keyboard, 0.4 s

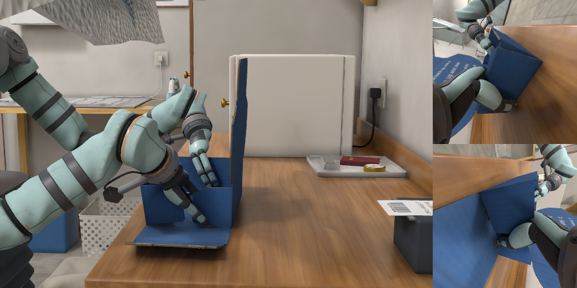R -25 281 896, 59 80 -5, 9 0 100, 0, tips 12 34 104, 18 44 104, 3 42 105. L -9 272 1106, 41 90 -16, 7 14 99, 35, tips 13 -18 104, 17 -65 104, 3 -67 104. Base. Camera 298, 0 17 99, 100 0 0

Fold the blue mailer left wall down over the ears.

L> d2 f5 s5 i8 e1 j4 x7 index 0 5 1 middle 0 5 0
